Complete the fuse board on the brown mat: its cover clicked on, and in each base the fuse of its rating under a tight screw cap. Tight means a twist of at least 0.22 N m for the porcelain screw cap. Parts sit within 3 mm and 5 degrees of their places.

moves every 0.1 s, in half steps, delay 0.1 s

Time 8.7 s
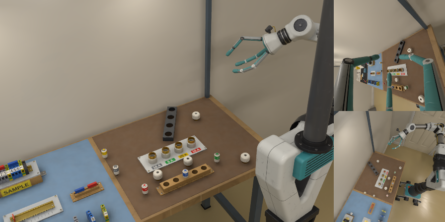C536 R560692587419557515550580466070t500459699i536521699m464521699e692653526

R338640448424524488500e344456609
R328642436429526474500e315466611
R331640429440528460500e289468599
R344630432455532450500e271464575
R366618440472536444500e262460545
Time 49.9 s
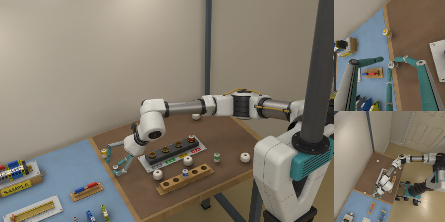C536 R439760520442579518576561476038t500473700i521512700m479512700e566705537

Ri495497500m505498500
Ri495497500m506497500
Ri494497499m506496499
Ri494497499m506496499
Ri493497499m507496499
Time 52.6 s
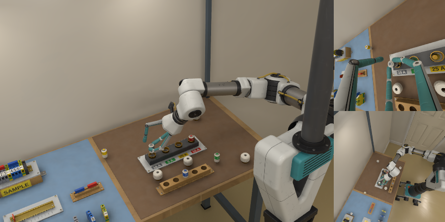C536 R475749537443579523575561476028t500473700i516508701m485507701e598700554

R500524496
R500534496
R500534496
R499532498
R501528497
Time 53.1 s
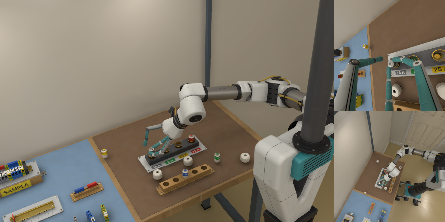C536 R475755536442579522575562476028t500473700i516508701m485507701e600703553

R501520497
hold
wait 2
Ri497500499m503500499
Ri499500500m500499500
R499498498t500499500i501501500m499501500
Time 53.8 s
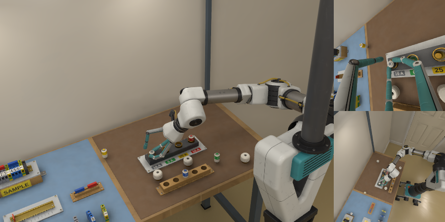C536 R475758536442579522575562476028t500473700i516507701m485507701e600705552

R496494498t500498500i502501500m499501500
R486470500t500497500i502502500m498502500
R466442502498502501500t500496500i502502500m498502500
R429432507t500495500i507505499m493505499
R393440510498504501500t500497500m492505499
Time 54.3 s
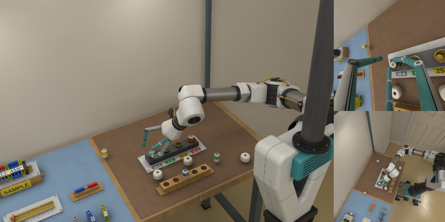C536 R473754537442578522574562475035t500470700i519509701m483509702e598703553

R366460513498506501500t500501500i505504499m494504499
R356482515498506501500t500503500i501501499m498502499
R356504515498506501500t500504500
R361518516t500504499m501500499
R385532516501504502500t500503500
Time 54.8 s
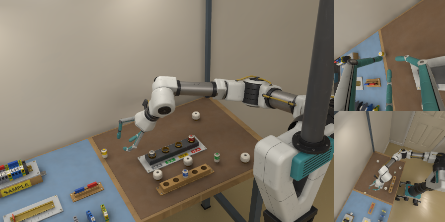C536 R447747540443579523574561471045t500470700i524513700m476514700e574698545

R413538512501504502500
R450530507
hold
hold
hold
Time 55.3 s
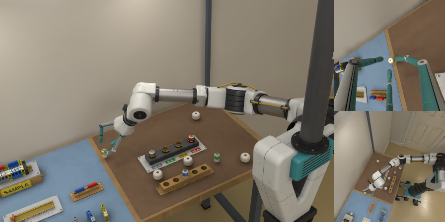C536 R429753543444579524573561469042t500473700i524513700m476514699e560698535

hold
hold
hold
R489512502
R477528505
R471538506
